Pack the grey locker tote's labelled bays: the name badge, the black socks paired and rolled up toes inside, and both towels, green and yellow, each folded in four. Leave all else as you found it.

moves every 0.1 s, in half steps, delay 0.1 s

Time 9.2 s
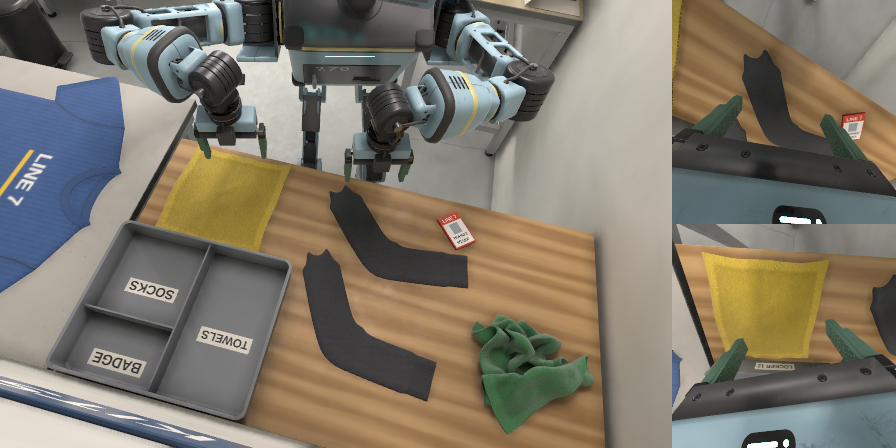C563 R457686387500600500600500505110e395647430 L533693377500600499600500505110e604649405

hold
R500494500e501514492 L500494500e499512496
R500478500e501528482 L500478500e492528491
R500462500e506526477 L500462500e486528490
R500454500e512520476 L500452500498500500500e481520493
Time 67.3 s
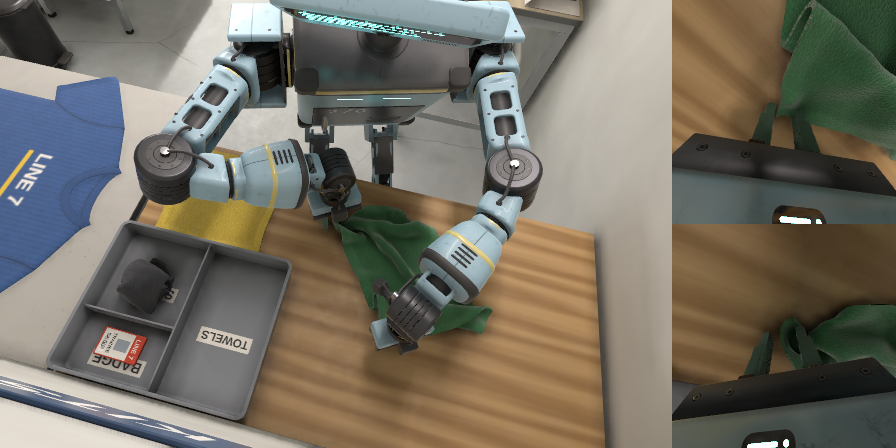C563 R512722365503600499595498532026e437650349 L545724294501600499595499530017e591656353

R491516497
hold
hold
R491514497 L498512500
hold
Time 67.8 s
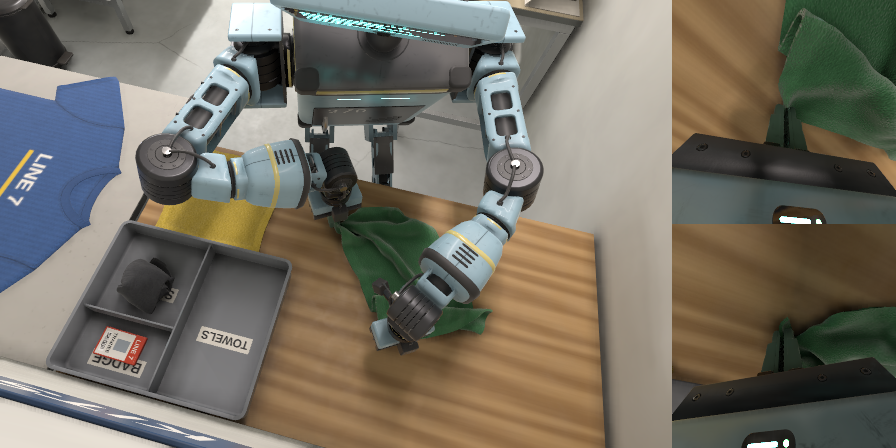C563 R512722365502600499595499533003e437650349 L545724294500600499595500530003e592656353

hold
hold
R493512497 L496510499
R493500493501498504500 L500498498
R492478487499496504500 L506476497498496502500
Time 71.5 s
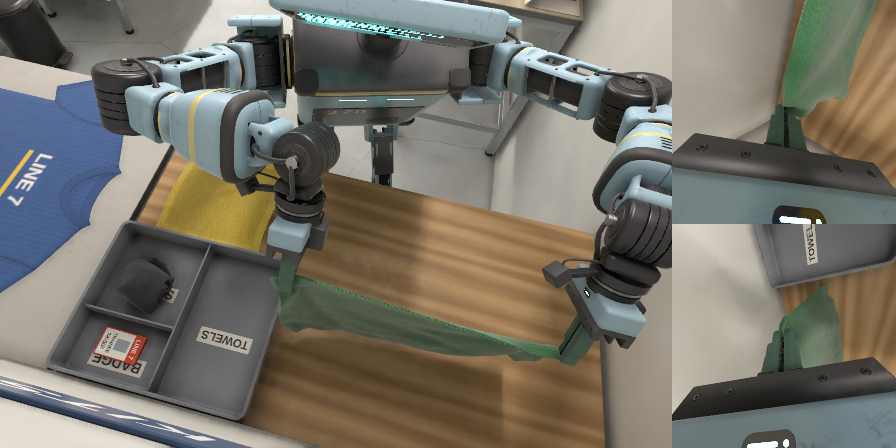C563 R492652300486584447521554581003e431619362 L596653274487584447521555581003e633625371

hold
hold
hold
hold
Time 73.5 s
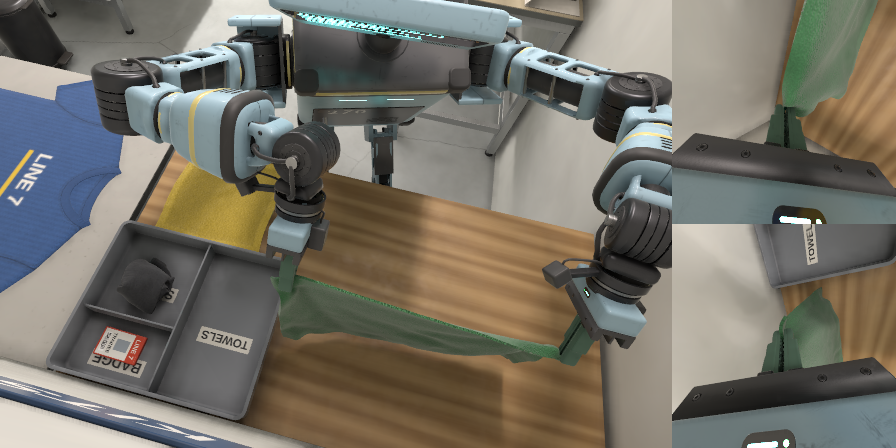C563 R492652300486584447521554581003e431619362 L596653274487584447521555581003e633625371

R505518515 L505516515502500502500
R510536537502500500500 L510536535
R516550564506498499500 L516552562504500499500
R522554586508498497500 L522556586508500497500e569508554
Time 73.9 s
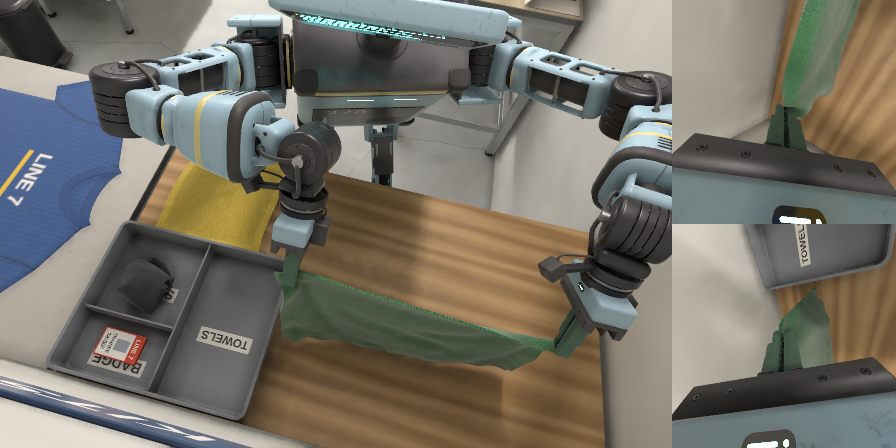C563 R493657305487584448521554582003e430620362 L597658279487584448520554582003e637626373

R526556599510500496500 L526554601510500498500e568506560
R527554603512500498500e504498499 L527554603514500498500
R526562597518500497500e505502495 L526564597518500497500
R524572589521500495500 L523574592521500495500
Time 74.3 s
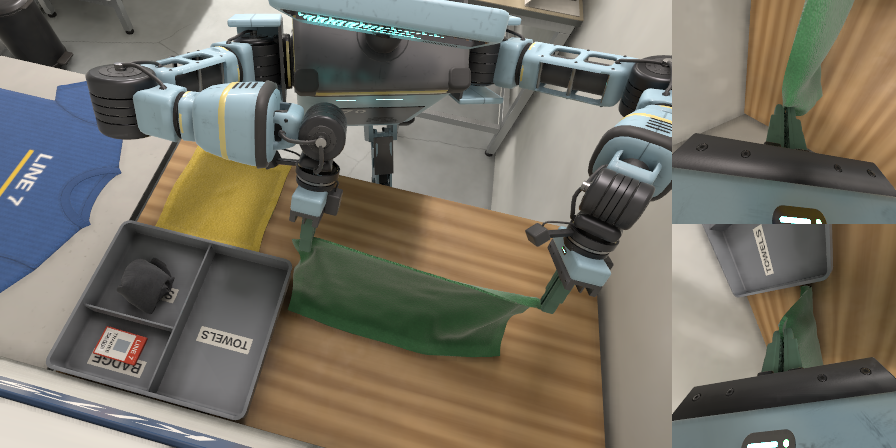C563 R499669326488588454521547585003e428622362 L603670300489588454521547586003e652628386

R524582585523500494500 L522580586523500494500
R522584584523500494500 L522584584523500494500
R521584582523500494500 L521586582523500494500
R521586580523500494500e517534477 L521586580525500494500
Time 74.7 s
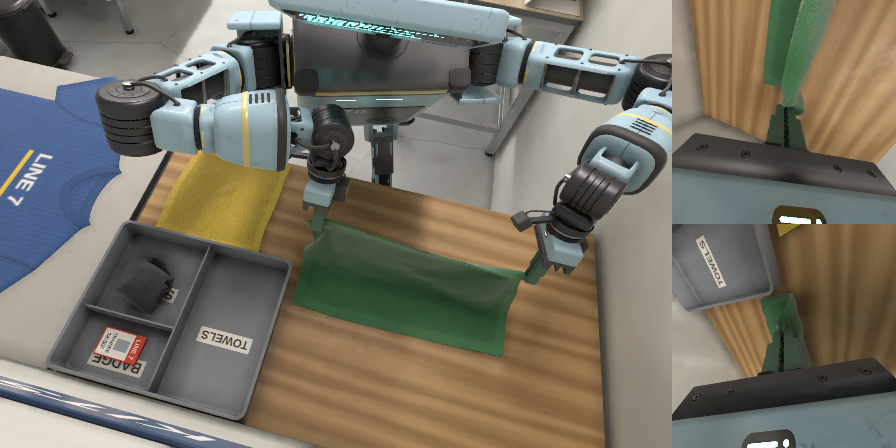C563 R503684342491594467523534591003e430627358 L607685316492594467523534591003e660634394

R521584578523498494500e521536476 L519584578523500494500e517524520
R520580576521498495500e523542476 L518582576521500495500e517520520
R520574574519500495500e526540476 L520574572519500495500
R517566570517500495500 L517566568518500497500
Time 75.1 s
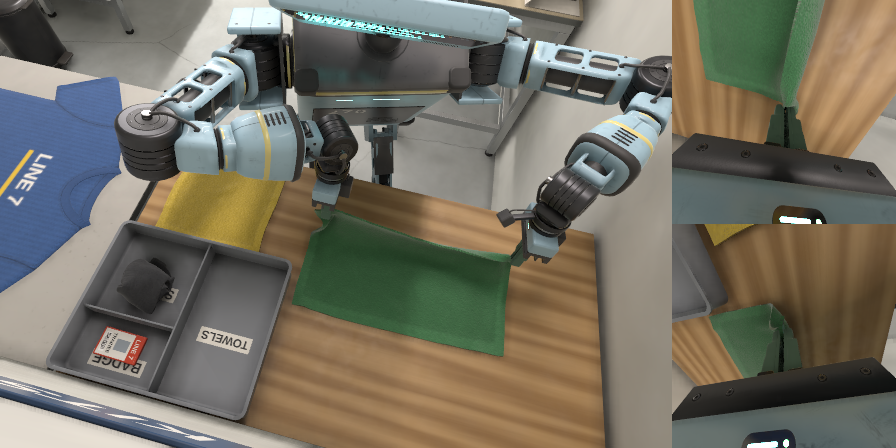C563 R507704361496599484524516596003e435635353 L611705335496599484524516596003e665639399

R515550556514500496500 L513550557514500498500
R510534539510500496500 L510534539510500496500
R505518519 L505518521
hold
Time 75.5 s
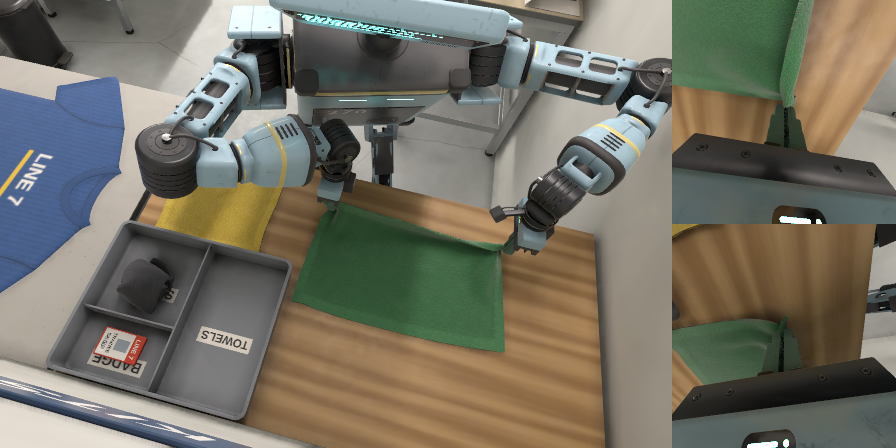C563 R510714372498600493524507597003e440642349 L614715346499600493524507597003e668644403

hold
hold
R500500500
hold
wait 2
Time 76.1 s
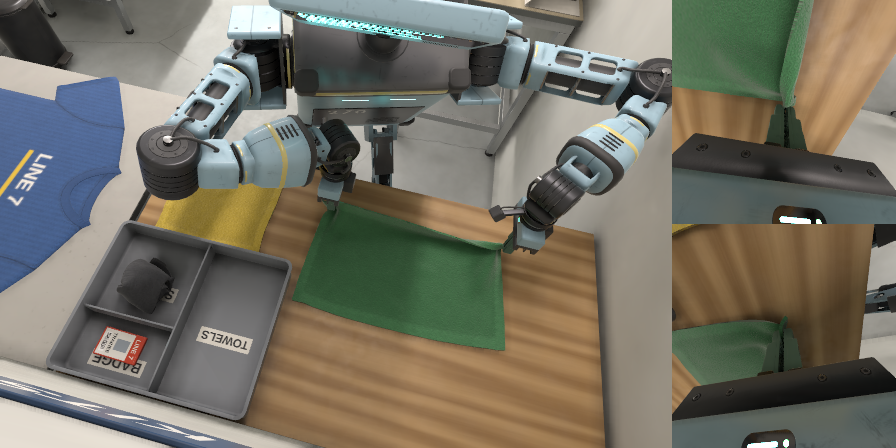C563 R510714373498600493524507597003e441643349 L614715346499600493524507597003e668645403

R500500500502500500500
hold
hold
hold
R494486485504500499500 L497488484506500499500
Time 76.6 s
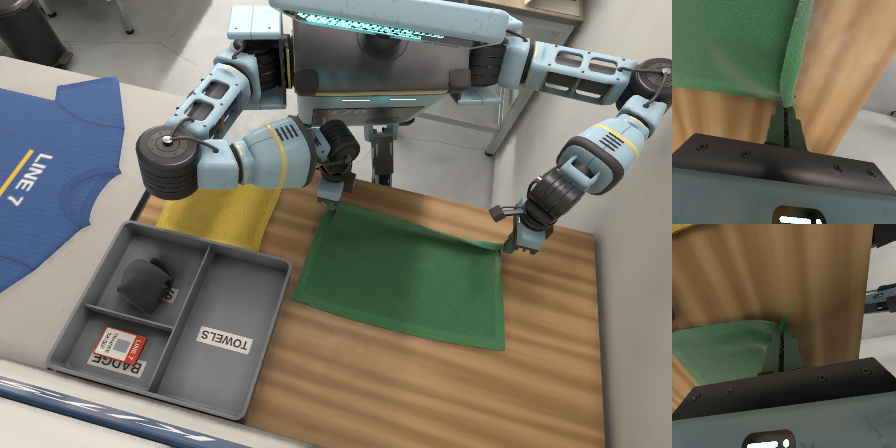C563 R510714372499600493524507597003e440643349 L614715346499600493524507597003e668645403

R486474466508500499500 L491474467510500498500
R481462442510500496500 L483462446510500498500
R478456425508500497500 L480456428508500497500e455468436
R476460415504500499500 L479460418e449470433
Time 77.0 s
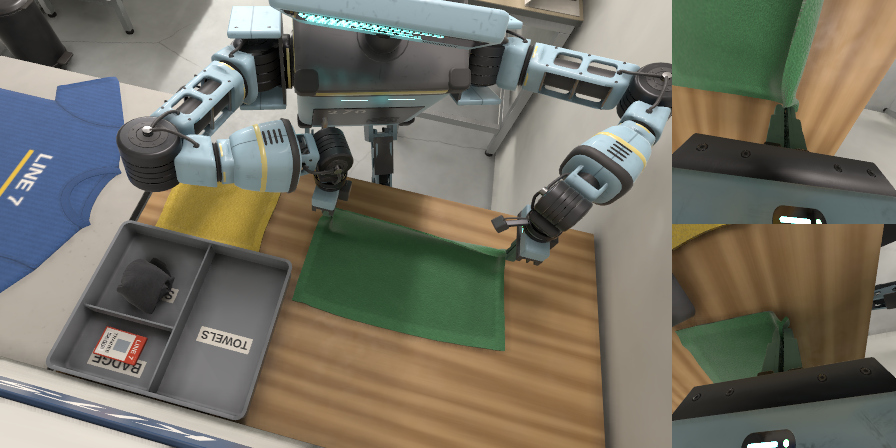C563 R508709366500600498524502597003e433642352 L612710339499600498524502597003e664641396

R475474409 L478472412e447480436
R475496407 L478496412e447496438
R475516409 L478516412e445508438
R476536413 L478538416e444518440
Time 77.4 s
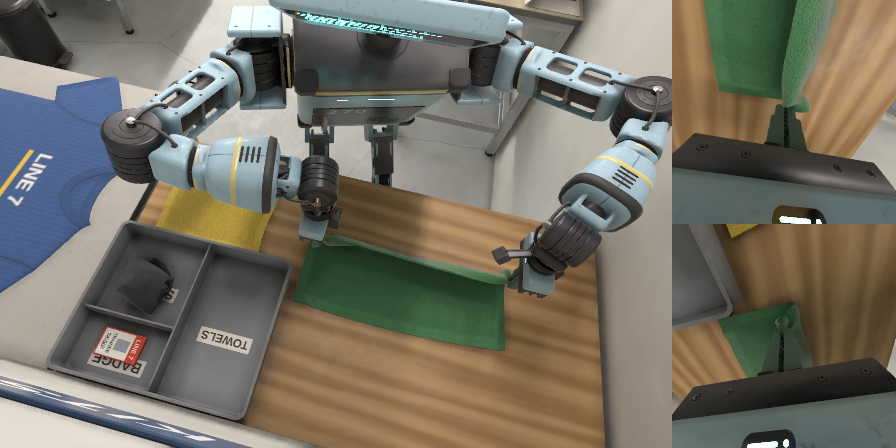C563 R502704344500600500524500597003e426642356 L607705319500600500524500597003e653637382

R479548420 L481548422
R484546440 L487546441
R489536459 L492534461
R495520481 L497520480
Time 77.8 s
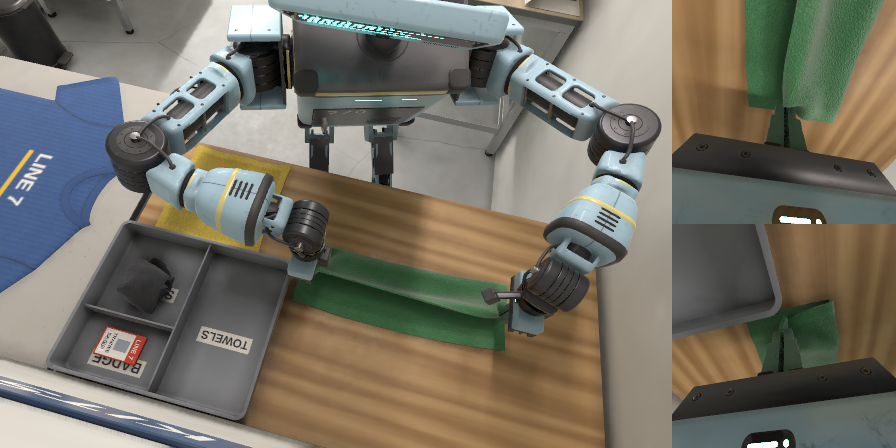C563 R498713328500600500524500597003e426648355 L603714304500600501524499597003e641642370

hold
hold
hold
hold
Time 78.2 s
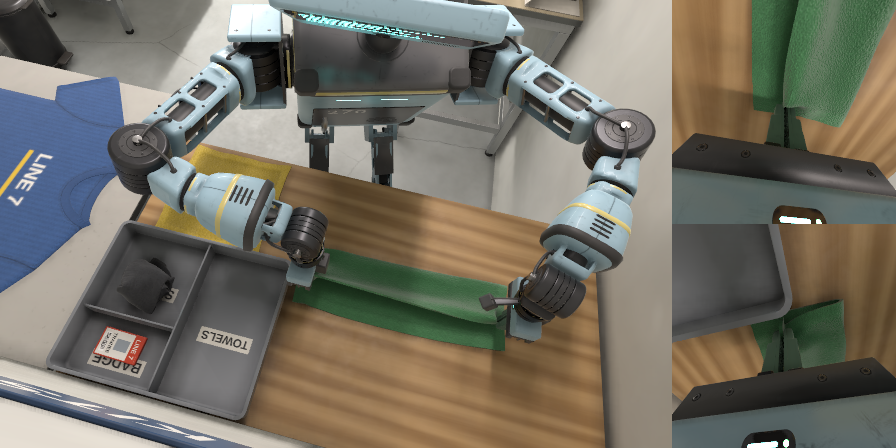C563 R498715327500600500524500597003e426649355 L603716302501600500524500597003e639644368

hold
R501504494 L501504494
R501510484 L502510488
R504516473 L503516479
R503520467e520506489 L506520473
R503518471 L504518475
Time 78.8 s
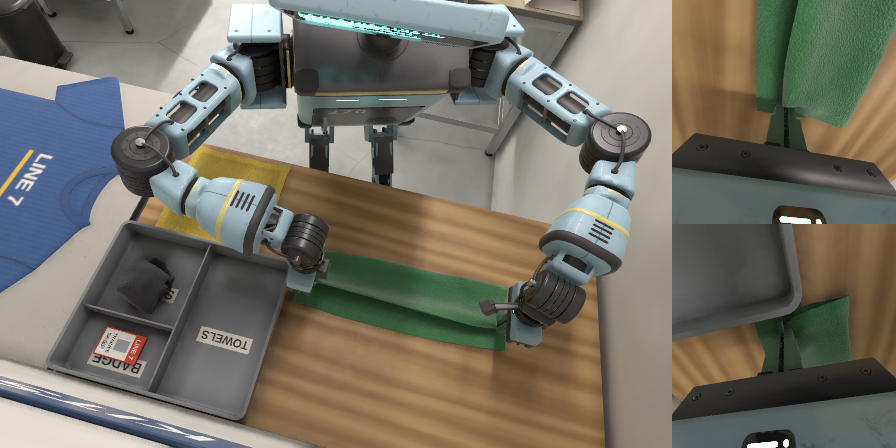C563 R498717324501600500524500597003e428650354 L603718300500600500524500597003e637646367

R501512480 L503512483
R500504490500500500500 L503504491
hold
hold
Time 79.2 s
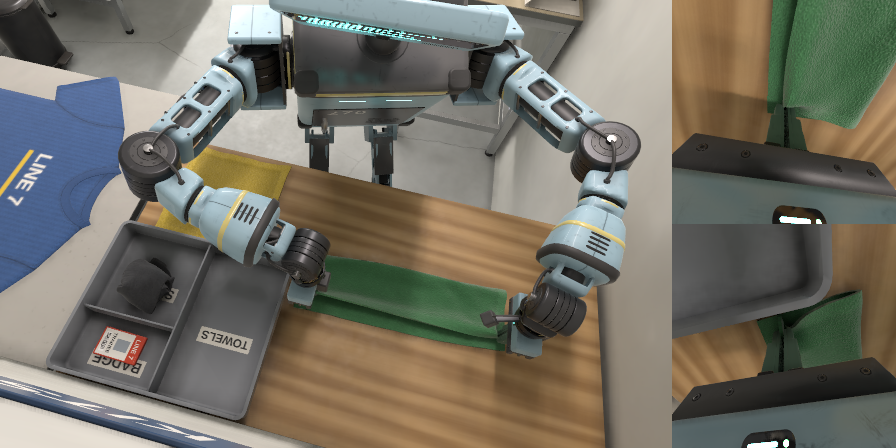C563 R499720319500600500524500597003e430651352 L604721296500600500524500597003e634648365

L500500500
R500500500500500500527 L500500500500500500527
hold
hold
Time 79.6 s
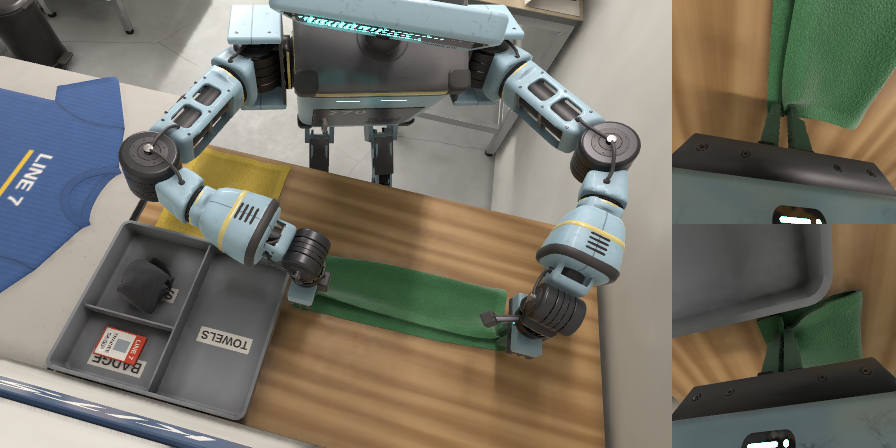C563 R499719319500600500524500597003e430651352 L604721296500600500524500597012e634648365

hold
hold
hold
R500498500 L500496500
R498480500 L502480498
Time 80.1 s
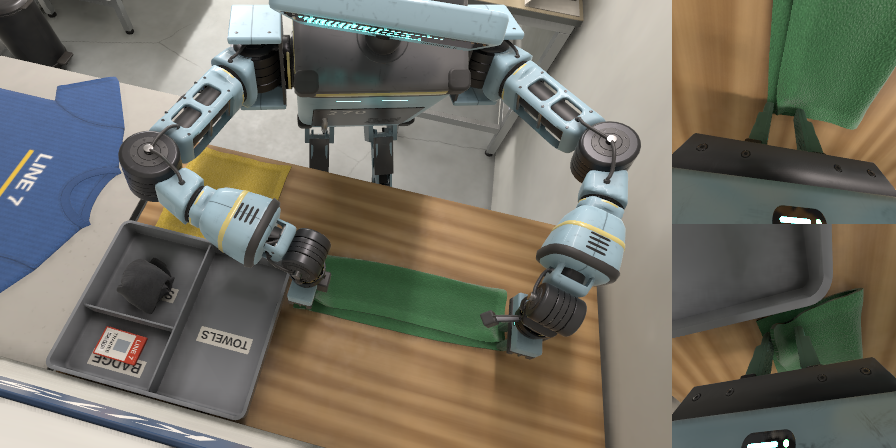C563 R499719319500600500524500597030e430651352 L604721296500600500524500597030e634648365

R500458500500502500500 L504458499
R510438500500512500500 L509432507
R527430502500526500500e520460497 L516414522e524454524
R559442505500550500500e548462484 L524414547e543448542
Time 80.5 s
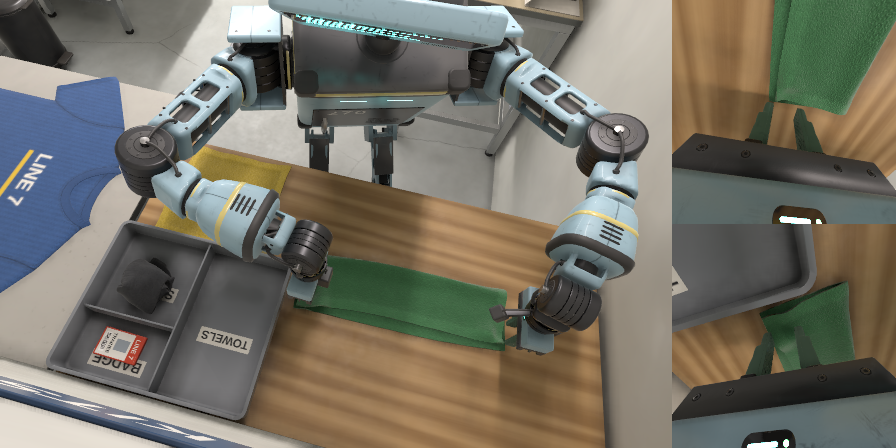C563 R500709319500600500530500595030e430648353 L606710297501600500524500597030e636645366

R590464508500572500500e575472476 L529428568e558452556
R605478511500582500500e587480474 L528450562
R609480511500586500500e596478479 L519466544
R609482511500588498500e599480484 L508484523
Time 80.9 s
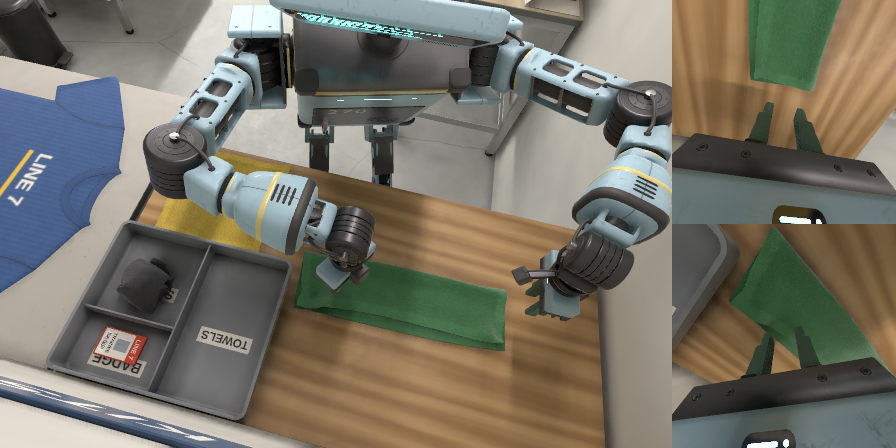C563 R519701321500600500574500567030e444641348 L611695309500600499524501597030e646635376

R609480511500586498500e600478492
R609480511500586498500
R605482511500584498500
R584484509500568498500
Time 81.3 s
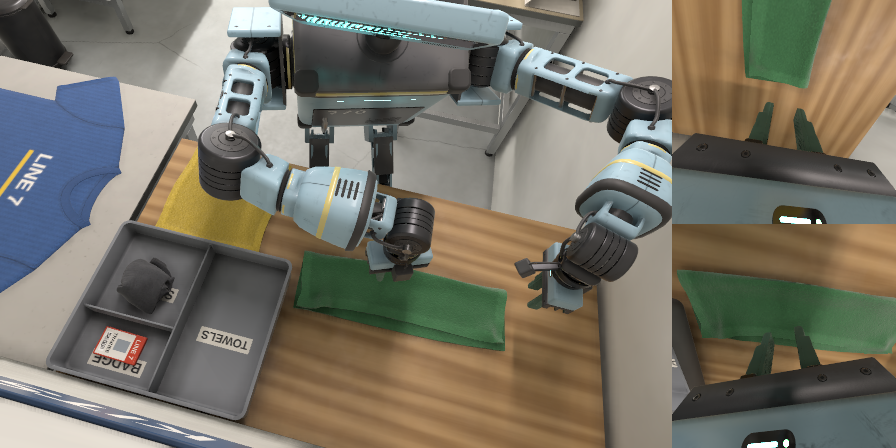C563 R543698323500600500600500508030e466637346 L612694311500600500524500597030e648634378

R558488507500548498500
R529494503500524500500
hold
hold
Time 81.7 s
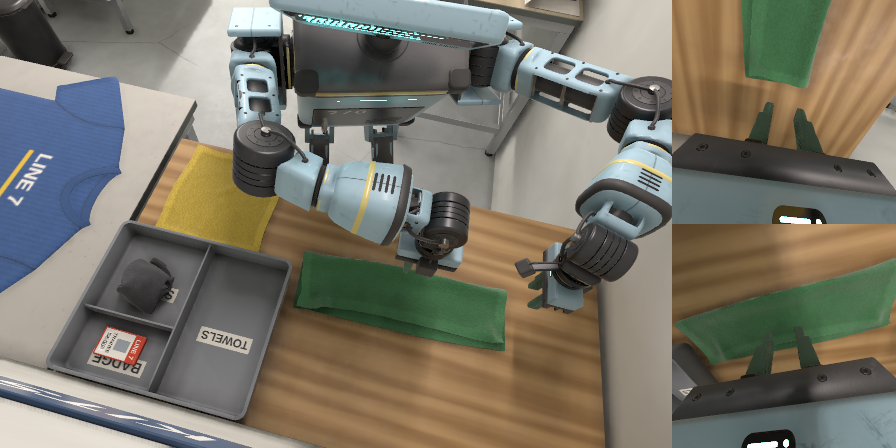C563 R554695325499600500598501478030e480636347 L612694311500600500524500597030e648634378

R500502500500500498500
hold
hold
R497520494500498500520e502506498
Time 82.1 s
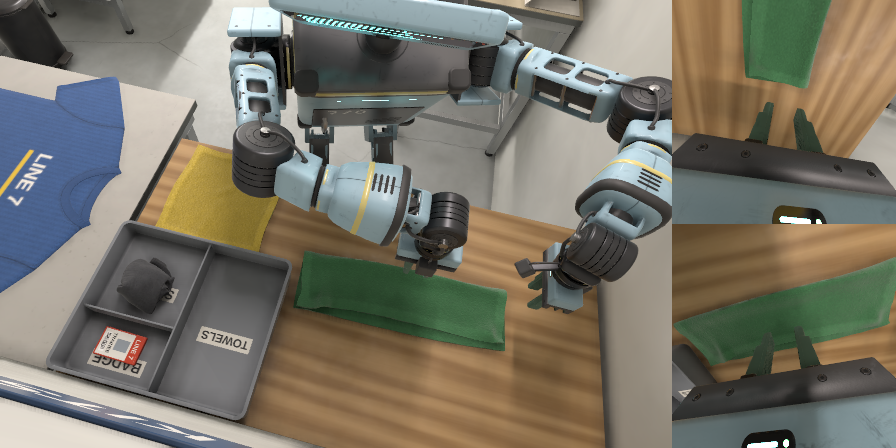C563 R554696325500600500598500478030e480636347 L612694311500600500524500597030e648634378

R496544488e503516495
R497574482
R497594480500498500500
R495594485
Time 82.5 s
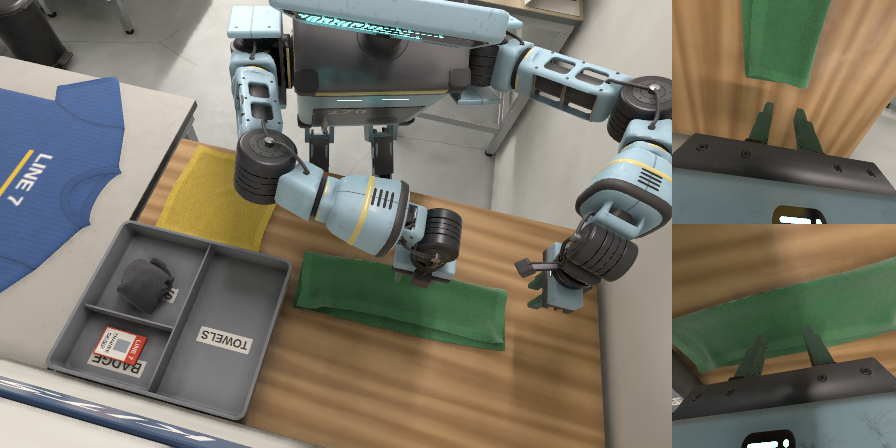C563 R553707322500600500598500479050e480640346 L612694311500600500524500597030e648634378

R498578490498498500500
R499556496e510522498
R500534498e506514499
R500514498e500506500
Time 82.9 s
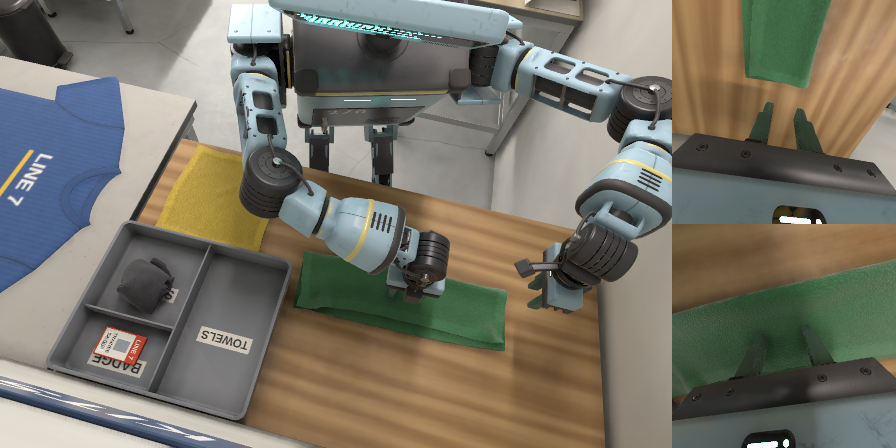C563 R553722320500600500598500481050e482649345 L612694311500600500524500597030e648634378

hold
hold
hold
R498510498500500500490
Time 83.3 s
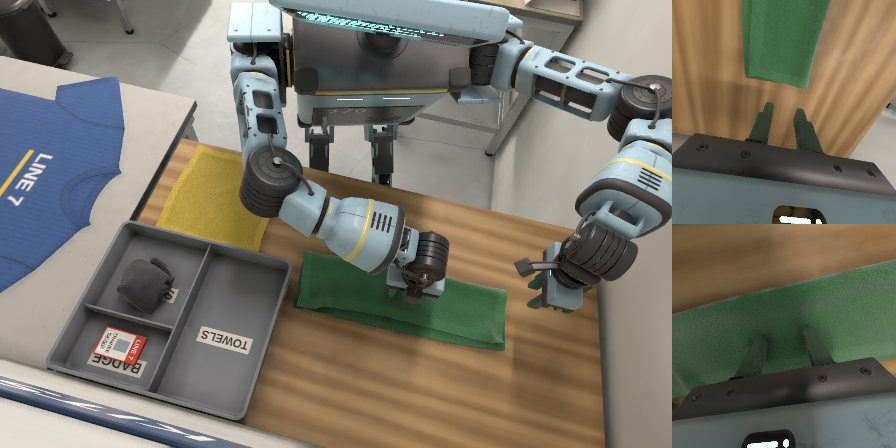C563 R553722320500600500598500481050e482650345 L612694311500600500524500597030e648634378

R500510498500500500490
R500510500500500500490
R498510500500500502490
R498510500502500502490
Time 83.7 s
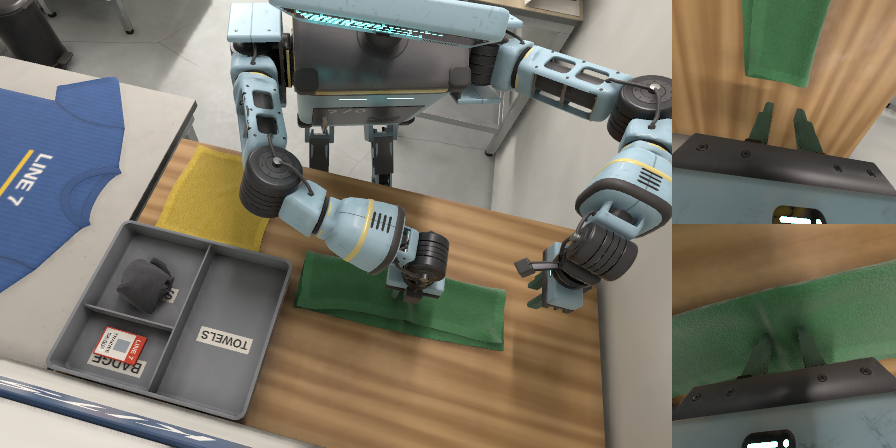C563 R553722320500600499598499481031e482650345 L612694311500600500524500597030e648634378

R498510500502500500490
R498510500500500500490
R498510500500500500490
R498510500500500502491
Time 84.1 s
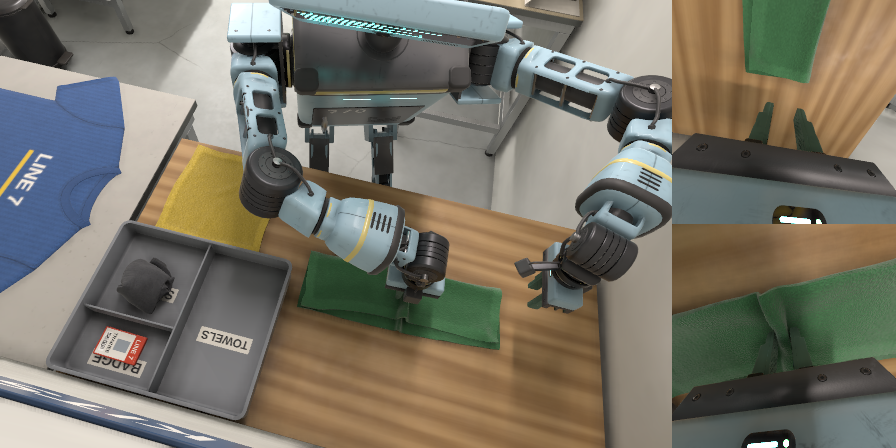C563 R553722320500600500598500481015e482650345 L612694311500600500524500597030e648634378

R500510500500500502493
R500510500500500500493
R500510500502500500494
R500510500502500500495
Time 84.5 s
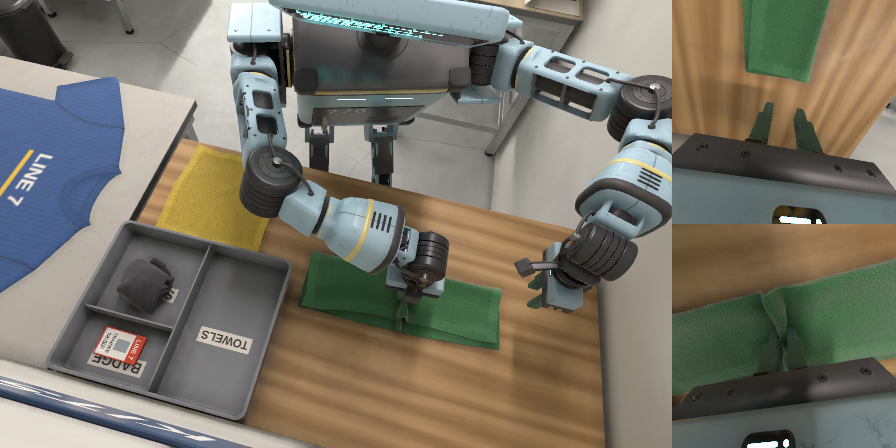C563 R553722320500600499598500481010e482650345 L612694311500600500524500597030e648634378

R502510500500500500495
R502510500500500500495
hold
hold
hold
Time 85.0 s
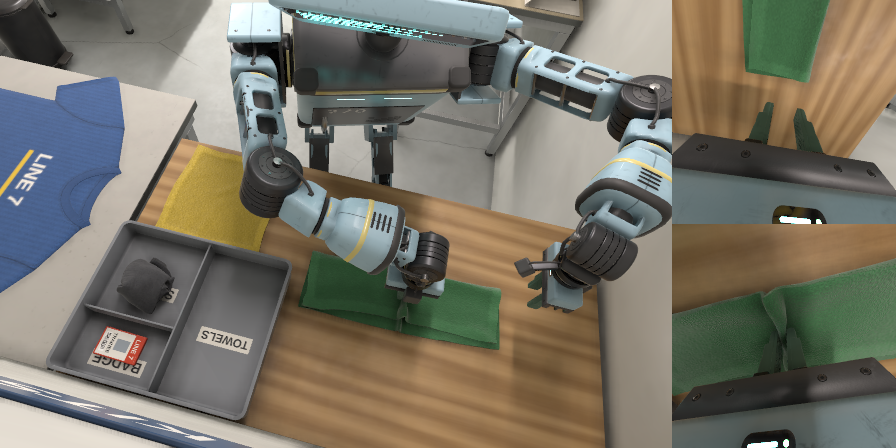C563 R553722320500600500598500481009e482650345 L612694311500600500524500597030e648634378

R500508500
R500502500
R502492500
R500462500
R498426498498500500500
R485398494492494501500e479436507
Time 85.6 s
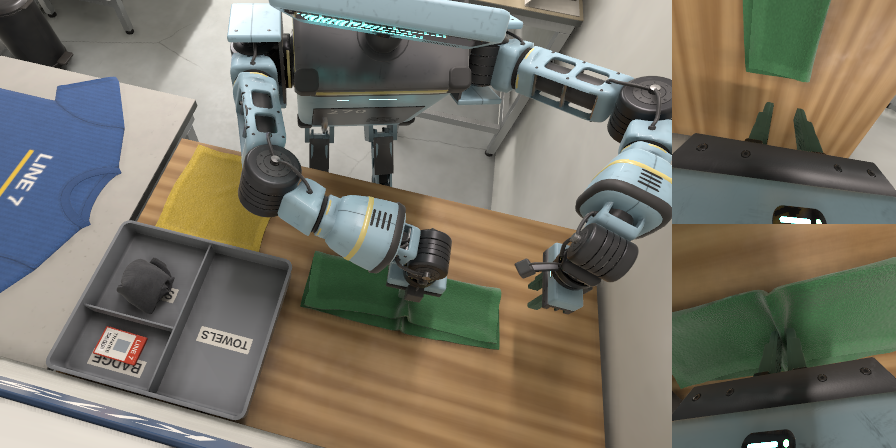C563 R553717320500600500598500481009e481648345 L612694311500600500524500597030e648634378

R472384490486488504500e476420512
R461374484481484507500
R457370483477482508500
R454370481477480510500
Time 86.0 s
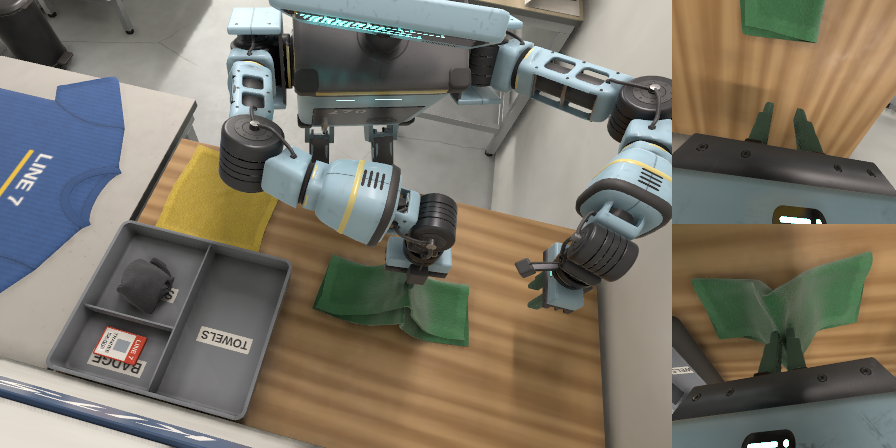C563 R546691317497599487600501490009e475633347 L612694311500600500524500597030e648634378

R450374480478478512500e464428530
R433390472478470516500
R413410465479458520500
R396428458482448525500
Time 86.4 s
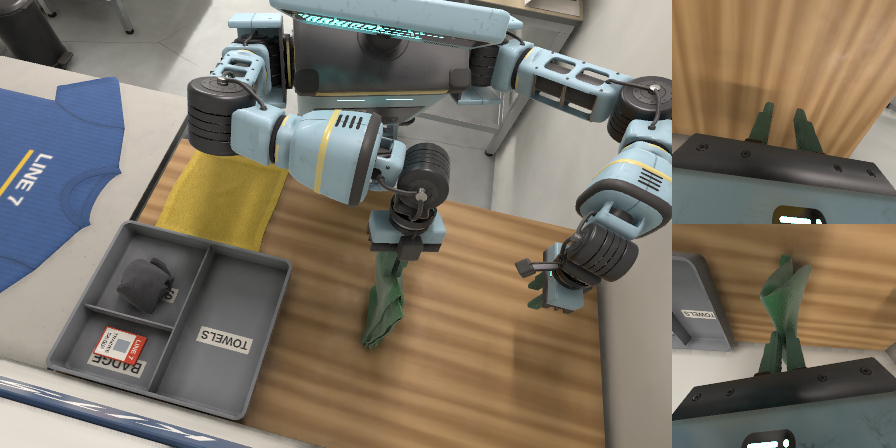C563 R533666312493595470599511510008e466618353 L612694311500600500524500597030e648634378

R385440454483444531500
R383446452483442533500
R383450452485444535500
R385466454489452532500
